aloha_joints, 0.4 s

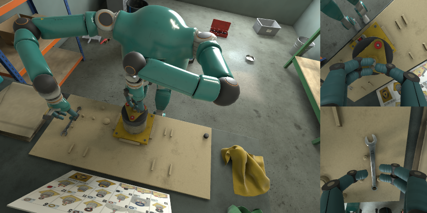R joints 78 80 -62 111 -92 82 -41, 460 -301 54, 0 1 -100, 1 -100 -1, 22, tips 0 -20 130, 12 19 131, -12 19 131. L joints 113 43 -67 111 -79 95 143, 391 10 189, 0 0 -100, 65 76 0, 2, tips 0 11 129, 12 -8 131, -12 -9 131. Torso joints 429. Base. Camera 774 139 766, -59 -4 -81, -23 97 12
[1.968, 0.746, -1.176, 1.929, -1.376, 1.664, 2.491, 0.02, 0.000, 0.011, 0.129, 0.012, -0.008, 0.131, -0.012, -0.009, 0.131, 1.366, 1.404, -1.076, 1.939, -1.606, 1.432, -0.716, 0.18, 0.000, -0.020, 0.130, 0.012, 0.019, 0.131, -0.012, 0.019, 0.131, 0.429, 0.000, 0.000, 0.000]

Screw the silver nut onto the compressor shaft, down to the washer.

[1.969, 0.743, -1.176, 1.928, -1.377, 1.663, 2.491, 0.00, 0.000, 0.007, 0.127, 0.012, -0.004, 0.129, -0.012, -0.005, 0.128, 1.365, 1.404, -1.076, 1.939, -1.605, 1.432, -0.716, 0.18, 0.000, -0.021, 0.130, 0.012, 0.019, 0.131, -0.012, 0.019, 0.131, 0.429, 0.000, 0.000, 0.000]
